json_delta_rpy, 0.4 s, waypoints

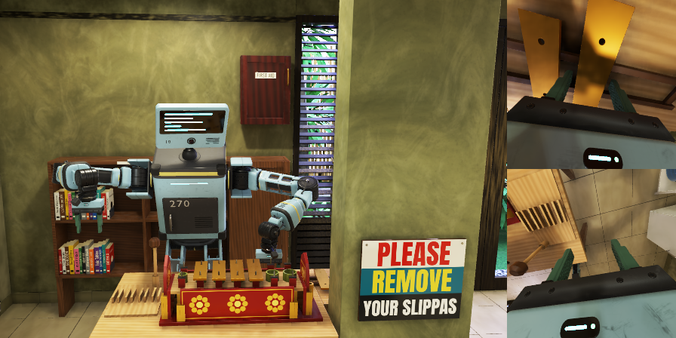R 480 -368 1013, 0 0 -100, 0 -100 0, 70. L 404 350 764, 0 0 -100, -5 -100 0, 68. Base. Camera 2189 156 1538, -98 7 -17, 7 100 1

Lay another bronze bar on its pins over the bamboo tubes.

{"right": {"position": {"x": -0.1, "y": -0.1, "z": 0.1}}, "left": {"position": {"x": 0.0, "y": 0.0, "z": -0.4}, "rotation": {"roll": -0.1, "pitch": 0.1, "yaw": 0.0}, "grip": 0.36}, "base": {"forward": 0.1, "left": 0.2, "turn_left": 0.0}}
